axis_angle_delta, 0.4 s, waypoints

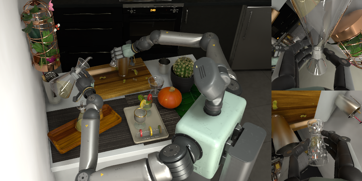R 797 -345 251, 76 17 -62, 21 85 49, 32, tips 0 -25 145, 23 21 146, 0 25 147, -23 22 146. L 743 36 401, 88 -48 2, 31 60 74, 29, tips 0 26 145, 23 -27 146, 0 -20 146, -23 -21 146. Base. Camera -203 923 1403, 42 -62 -66, -82 -57 2

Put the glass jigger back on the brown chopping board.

right position: 3.1 -2.9 0.5; rotation: 0.85 0.27 -0.46 16.5; gripper: 1.7; thumb: 0.0 1.5 -0.4; index: 0.0 -0.6 -0.2; middle: 0.0 -1.2 -0.4; ring: 0.0 -0.6 -0.2
left position: 0.7 6.2 -1.7; rotation: -0.86 0.47 0.19 16.5; gripper: 1.4; thumb: 0.0 -2.1 -0.7; index: 0.0 1.4 -0.4; middle: 0.0 1.3 -0.4; ring: 0.0 1.1 -0.3
base: 0.0 0.0 0.0
